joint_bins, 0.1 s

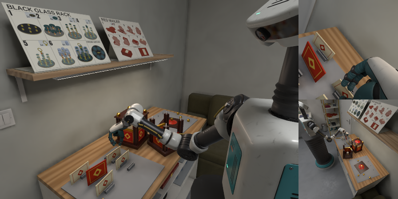R joints 25 28 93 30 -80 -1, 550 -389 186, 1 1 -100, 100 5 1, 16, tips 15 31 124, 24 62 126, 6 62 125, -10 40 66, -22 39 60. Torso joints 443. Base. Camera 175 341 724, 24 -91 -33, -97 -25 0

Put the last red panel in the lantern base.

133 112 118 104 132 138 43 128 128 128 128 128 128 128 128 128 128 128 128 128 128 128 128 128 128 128
